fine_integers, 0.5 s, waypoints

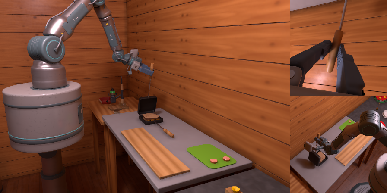R 616 353 351, 89 1 -46, 13 95 28, 22. Base. Camera 249 -1153 568, 20 95 -24, 98 -21 0
61564,35253,35110,3150,20279,2128,2182,0,0,0

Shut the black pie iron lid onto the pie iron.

63824,24786,30719,7120,20251,4026,1767,-46,36,-1
